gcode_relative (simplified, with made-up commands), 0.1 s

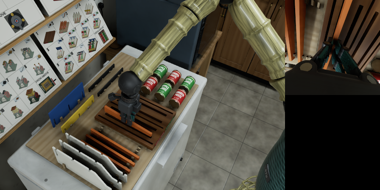R 723 -205 929, 4 -2 -100, -39 -92 1, 9. Camera 600 485 1884, 6 -66 -75, -99 -14 4

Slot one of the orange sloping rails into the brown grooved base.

G91 G1 X0.2 Y-0.6 Z-1.4 A0.5 B-0.5 C0.0 S0.2
